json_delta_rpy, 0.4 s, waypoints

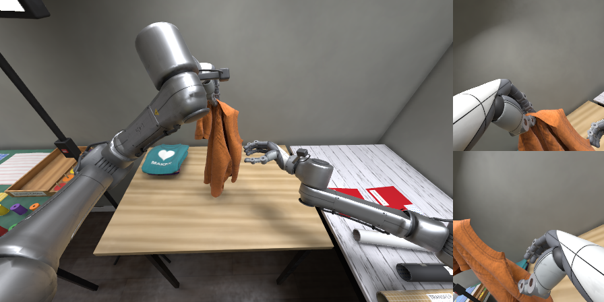R 598 -97 271, 10 97 -23, 99 -10 0, 43, tips 14 21 134, 25 80 135, 7 81 135, -11 81 131. L 612 20 473, 36 -18 -92, -92 10 -38, 0, tips 18 -45 133, 24 -60 136, 6 -58 135, -11 -53 132. Base. Camera 141 -4 675, 76 -2 -65, -3 -100 0

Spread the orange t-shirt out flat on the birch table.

{"right": {"position": {"x": -19.3, "y": 8.3, "z": 0.9}, "rotation": {"roll": 1.6, "pitch": 0.0, "yaw": 0.7}, "grip": 0.44, "thumb": {"thumb_x": 0.0, "thumb_y": -1.3, "thumb_z": 0.0}, "index": {"index_x": 0.0, "index_y": 1.1, "index_z": 0.0}, "middle": {"middle_x": 0.0, "middle_y": 1.0, "middle_z": 0.0}, "ring": {"ring_x": 0.0, "ring_y": 1.0, "ring_z": 0.0}}, "left": {"position": {"x": -0.3, "y": -0.1, "z": 0.3}, "thumb": {"thumb_x": 2.0, "thumb_y": -18.0, "thumb_z": -7.9}, "index": {"index_x": -1.9, "index_y": 13.4, "index_z": -5.1}, "middle": {"middle_x": 0.2, "middle_y": 5.1, "middle_z": -2.7}, "ring": {"ring_x": 0.0, "ring_y": -0.4, "ring_z": 0.0}}, "base": {"forward": -0.1, "left": -0.1, "turn_left": 0.0}}
